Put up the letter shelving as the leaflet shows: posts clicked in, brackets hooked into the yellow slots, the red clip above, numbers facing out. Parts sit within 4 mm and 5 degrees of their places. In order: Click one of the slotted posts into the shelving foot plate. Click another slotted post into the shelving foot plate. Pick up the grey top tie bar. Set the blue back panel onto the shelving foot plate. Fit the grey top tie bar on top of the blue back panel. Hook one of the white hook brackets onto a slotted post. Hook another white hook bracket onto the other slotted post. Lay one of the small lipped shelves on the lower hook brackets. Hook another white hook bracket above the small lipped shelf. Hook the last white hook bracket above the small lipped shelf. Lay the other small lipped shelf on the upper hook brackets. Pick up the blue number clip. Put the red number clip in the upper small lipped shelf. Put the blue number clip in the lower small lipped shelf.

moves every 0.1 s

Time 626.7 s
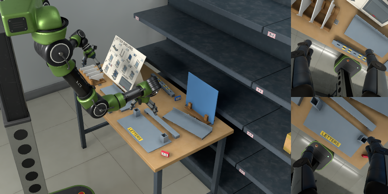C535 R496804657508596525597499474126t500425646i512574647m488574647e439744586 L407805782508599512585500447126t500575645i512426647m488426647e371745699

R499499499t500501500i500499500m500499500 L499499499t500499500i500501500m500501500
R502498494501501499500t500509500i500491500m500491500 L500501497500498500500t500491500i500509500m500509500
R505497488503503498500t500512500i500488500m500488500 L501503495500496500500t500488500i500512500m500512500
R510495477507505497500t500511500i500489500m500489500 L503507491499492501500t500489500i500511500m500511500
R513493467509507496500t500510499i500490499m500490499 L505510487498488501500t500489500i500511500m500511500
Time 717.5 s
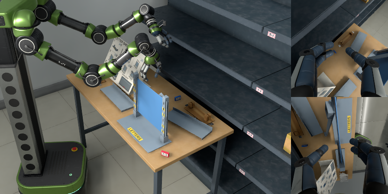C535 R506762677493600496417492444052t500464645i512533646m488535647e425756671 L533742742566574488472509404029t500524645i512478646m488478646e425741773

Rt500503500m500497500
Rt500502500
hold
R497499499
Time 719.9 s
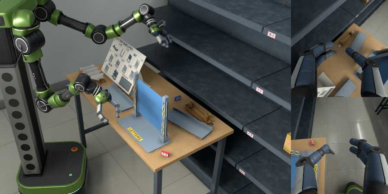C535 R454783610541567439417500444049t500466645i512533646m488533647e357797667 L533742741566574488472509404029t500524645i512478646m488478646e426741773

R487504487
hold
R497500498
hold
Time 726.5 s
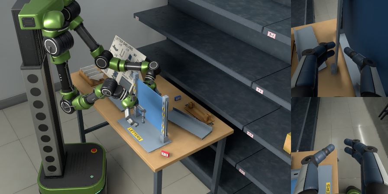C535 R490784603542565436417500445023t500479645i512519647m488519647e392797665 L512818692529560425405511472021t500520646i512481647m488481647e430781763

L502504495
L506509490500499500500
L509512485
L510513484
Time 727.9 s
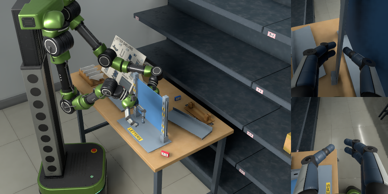C535 R490784603542565436417500445023t500479645i512519647m488519647e391797665 L517824685530560425405511471015t500516646i512484647m488484647e436775759

Lt500495500i500506500m500505500
Lt500495500i500506500m500505500
Lt500495500i500506500m500505500
Lt500497500i500506500m500505500
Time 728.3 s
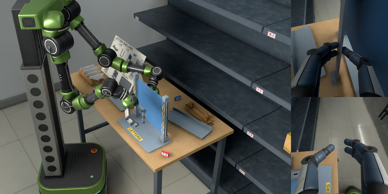C535 R490784603542565436417500445023t500479645i512519647m488519647e392797665 L517824685530560425405511471005t500511646i512490647m488489647e436775759

Lt500500499i500501500m500506500
Lt500493497i500506497m500505498
Lt500482491i500514493m500512494
Lt500473484i500521488m500519489
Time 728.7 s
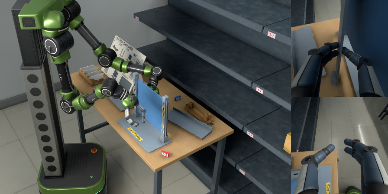C535 R491784603542565436417500445023t500479645i512519647m488519647e392797665 L517824685530560426405511471001t500510645i512492647m488492647e436775759

Lt500472482i500523487m500521488
L500497502t500474484
L502492505t500475486i500524487m500522488
L506485510i500525487
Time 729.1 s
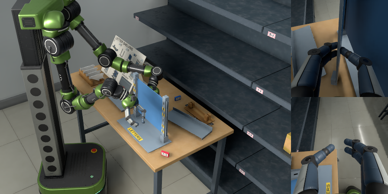C535 R490784603542565436417500445023t500479645i512519647m488519647e392797665 L517824685530560426405511471000t500508643i512491647m488491647e436775759

L509477515
L512472518
L512470519
L510476515
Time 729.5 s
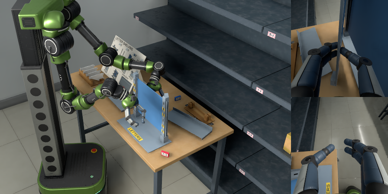C535 R490784603542565436417500445023t500479645i512519647m488519647e391797665 L521817690530560426405511471000t500508644i512491647m488492647e438774761

L505484510
hold
L499497502
Lt500476487i500525486
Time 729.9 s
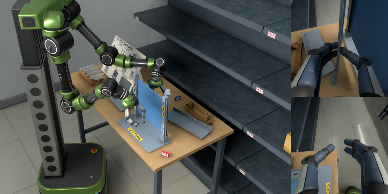C535 R490784603542565436417500445023t500479645i512519647m488519647e391797665 L522813692530560426405511471000t500508644i512491647m488492647e439774762

hold
hold
L500499503501501498500
L502498506503502497500
L505498511506504494500
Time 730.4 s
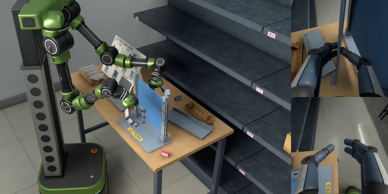C535 R490784603542565436417500445023t500479645i512519647m488519647e391797665 L523813693530561426405514473000t500508644i512491647m488492647e439773762

L507497515508506492500
L510497520511508489500
L512496523513509487500
L513495527515510486500t500477487m500523487
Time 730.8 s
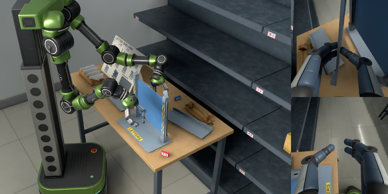C535 R491784603542565436417500445023t500479645i512519647m488519647e391797665 L527813699531566431405528484000t500508644i512491647m488492647e442771762

L513495528516510485500
L513495529516510485500
L513495528516511485500
L512495528516511485500
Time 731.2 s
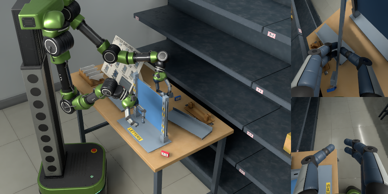C535 R490784603542565436417500445023t500479645i512519647m488519647e391797665 L531812708535571439411545501000t500508644i512491647m488492647e443770763

L511495527517511485500
L510495525517511486500
L508494524517511486500
L506493522517512486500
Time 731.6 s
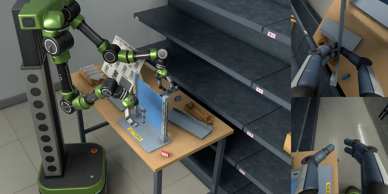C535 R491784603542565436417500445023t500479645i512519647m488519647e391797665 L535810716540576448420557521000t500508644i512491647m488492647e444769763

L505493521517512486500
L503492519517513487500
L501492519517513487500
L500491518517513488500
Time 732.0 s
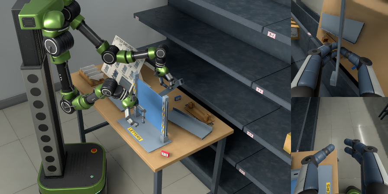C535 R490784603542565436417500445023t500479645i512519647m488519647e391797665 L537809722544578455432561540000t500508644i512491647m488492647e442771762

L498490517517512488500t500478488i500526485m500523486
L496489516518512489500
L494488515518513490500
L492487514519513490500
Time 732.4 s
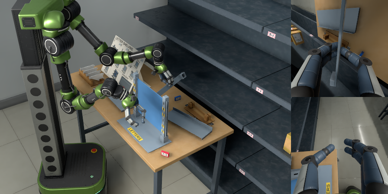C535 R490784603542565436417500445023t500479645i512519647m488519647e391797665 L536806727548580464447559561000t500508644i512492647m488492646e439774761

L491487514519513491500
L490486512519512491500
L489484512519512491500
L487484511520512492500
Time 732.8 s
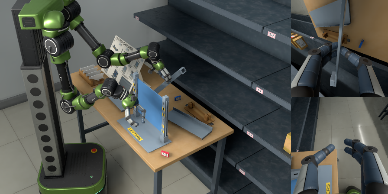C535 R490784603542565436417500445023t500479645i512519647m488519647e391797665 L533801732553581475465547581000t500508644i512492647m488492646e434777759

L487482511520512492500
L486482510520511492500
L486481510520511492500
L486481509521511493500
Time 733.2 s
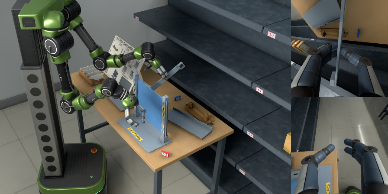C535 R490784603542565436417500445023t500479645i512519647m488519647e392797665 L529796735558581486480530593000t500508644i512492647m488492646e429780758

L486480508521511493500
L486480507521511493500
L486480506521510493500
L486480505522510493500
